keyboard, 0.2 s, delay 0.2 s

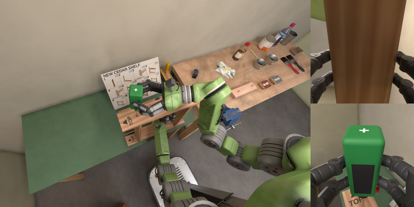R -11 438 222, -95 32 -1, -2 -2 100, 34, tips 19 -23 145, 18 28 146, -18 26 145, -18 -24 145. L 125 628 285, 0 -100 0, -40 0 92, 86, tips 19 52 147, 18 -50 147, -18 -49 147, -18 52 146. Base. Camera 1035, 10 90 43, 99 -11 0

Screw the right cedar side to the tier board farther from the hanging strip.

R> x14 L> x15
